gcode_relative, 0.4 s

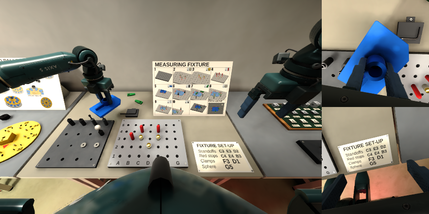R 332 -306 242, 0 0 -100, 0 -100 0, 110. L 510 268 138, 1 0 -100, -20 -98 0, 33. Base. Head 0 44. Camera 112 0 481, 72 0 -69, 0 -100 0

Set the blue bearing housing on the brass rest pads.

T2 G91 G1 X-53.3 Y-76.3 Z0.6 A-0.2 B-0.1 C-20.9 S1.4
